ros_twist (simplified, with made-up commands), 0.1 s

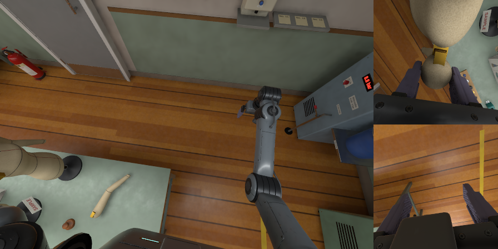R 596 -259 269, 0 0 -100, 0 -100 0, 94. L 216 879 431, -6 -13 -99, -81 59 -3, 49. Base. Camera 215 11 981, 36 7 -93, 19 -98 0

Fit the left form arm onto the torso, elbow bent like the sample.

right_twist: {linear: {x: 0.000, y: 0.000, z: 0.000}, angular: {x: 0.00, y: 0.00, z: 0.00}}
right_gripper: {position: 0.094}
left_twist: {linear: {x: 0.000, y: 0.002, z: -0.044}, angular: {x: 0.00, y: 0.00, z: 0.00}}
left_gripper: {position: 0.040}
cmd_vel: {linear: {x: 0.000, y: 0.000}, angular: {z: 0.00}}
